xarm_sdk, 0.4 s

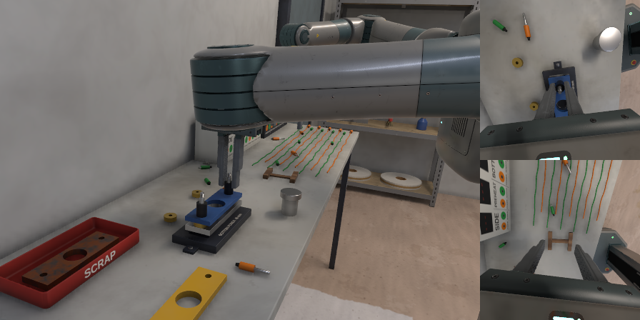R 482 -374 967, 0 0 -100, -99 16 0, 72. L 571 -11 889, 0 0 -100, -99 16 0, 21. Base. Camera 381 786 1194, 20 -94 -29, -97 -22 6
right.set_servo_cartesian([482.2, -373.6, 967.2, 179.9, 0.0, -99.0])
right.set_gripper_position(476)
left.set_servo_cartesian([571.0, -10.8, 889.4, 179.9, 0.2, -99.2])
left.set_gripper_position(139)
base.move(0.0, 0.0, 0.0)

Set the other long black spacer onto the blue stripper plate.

right.set_servo_cartesian([482.4, -373.6, 967.1, 179.9, -0.1, -99.0])
left.set_servo_cartesian([571.5, -10.8, 888.4, 179.9, 0.2, -99.2])
left.set_gripper_position(252)
